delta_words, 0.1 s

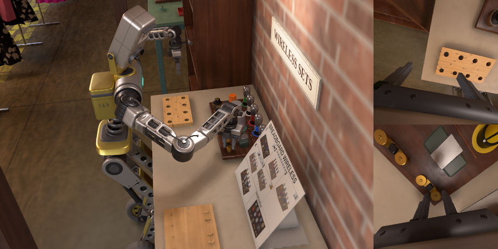R 111 1154 1441, -1 100 8, 92 4 -39, 30. L -127 1024 2002, 0 100 0, 9 0 -100, 110. Base. Camera 1216, -4 58 82, 100 7 0

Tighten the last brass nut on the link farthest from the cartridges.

R right 0 ccw 12 tipright 1 B500500500
